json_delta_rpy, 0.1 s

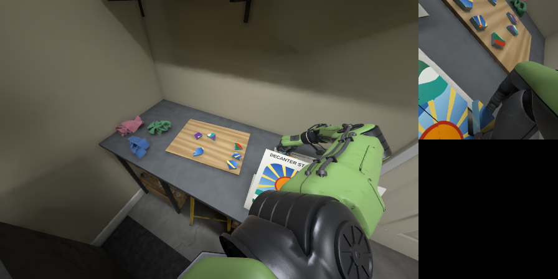R 246 -721 51, 12 -20 -97, 86 51 0, 17, tips 15 24 124, 15 68 125, 7 45 63, -10 43 56. Base. Head -40 45. Camera 125 -72 671, 54 -44 -72, -64 -77 0

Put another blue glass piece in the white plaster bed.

{"arm": {"position": {"x": 1.0, "y": 1.1, "z": -2.8}, "rotation": {"roll": -0.1, "pitch": -0.2, "yaw": -0.7}, "grip": 0.02}}
